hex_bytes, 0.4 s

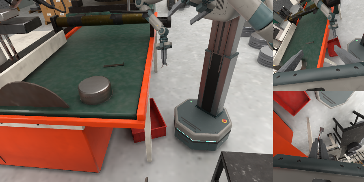R 173 705 1308, -4 83 -55, 84 -27 -47, 7. L 209 256 943, -44 63 63, 89 39 23, 128. Camera 1612, -5 60 80, 100 8 0

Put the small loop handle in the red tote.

871929AE194F629AA7FFF7FE8077F8800800800000
